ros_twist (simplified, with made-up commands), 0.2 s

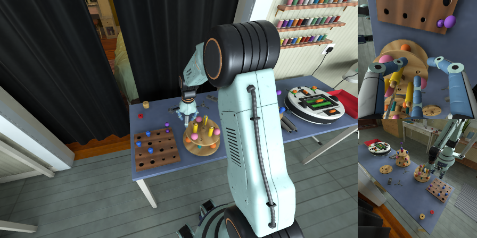R 467 -132 155, 0 0 -100, 81 -58 0, 47, tips 0 -32 147, 27 16 146, -27 16 146. Base. Camera 40 170 745, 58 -34 -74, -51 -86 0

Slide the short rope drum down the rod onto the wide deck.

twist: {linear: {x: 0.000, y: 0.000, z: 0.000}, angular: {x: 0.00, y: 0.00, z: 0.00}}
gripper: {position: 0.047}
thumb: {thumb_x: 0.000, thumb_y: 0.000, thumb_z: 0.000}
index: {index_x: 0.000, index_y: 0.000, index_z: 0.000}
middle: {middle_x: 0.000, middle_y: 0.000, middle_z: 0.000}
cmd_vel: {linear: {x: 0.048, y: -0.006}, angular: {z: 0.00}}
